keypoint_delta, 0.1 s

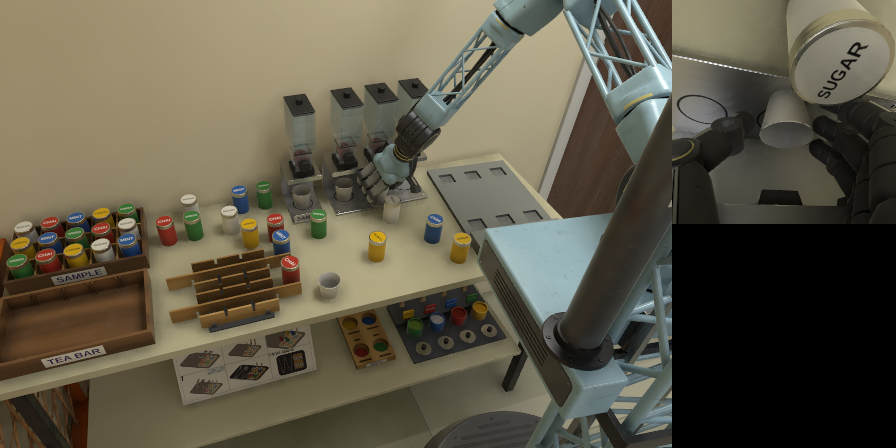R 142 913 1190, -24 91 35, -87 -4 -49, 59, tips 0 -41 175, 30 40 178, 0 41 178, -30 40 178. Base. Camera 962, 1 66 75, 100 -1 0

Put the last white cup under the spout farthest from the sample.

R506500482493498499502498501t500499500i500500501m500499500r500500500 B500500500
